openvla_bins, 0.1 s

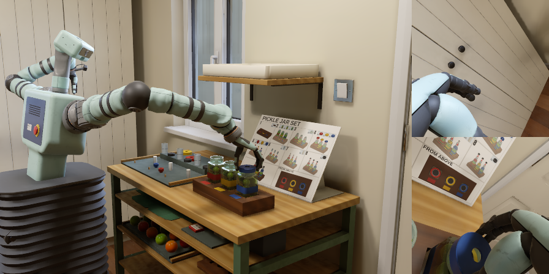R 143 105 1430, 0 98 18, 100 -1 6, 56, tips 13 5 105, 20 73 105, 5 73 106. L -684 -236 2157, 1 98 19, 26 18 -95, 81, tips 13 10 103, 18 -89 104, 3 -90 105. Base. Camera 525, -1 -98 -19

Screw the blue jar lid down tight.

128 128 128 128 128 128 162 128 128 128 128 128 128 128 129 128 128 128 128 128 128 128 255 128 128 128 128 128 128 128 128 128 128 128 128
